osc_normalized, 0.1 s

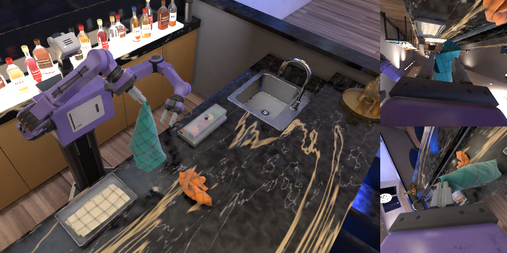R 505 57 547, 65 32 -69, -40 -63 -66, 2. L 464 244 246, 27 -87 -42, 96 22 15, 43. Base. Camera 1121 -455 1261, -40 55 -73, 75 65 8

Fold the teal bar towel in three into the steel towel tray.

[0.000, 0.000, 0.000, 0.039, 0.023, -0.052, 0.98, 0.036, -0.022, -0.004, -0.032, 0.010, 0.025, 0.09, 0.000, 0.000, 0.000]
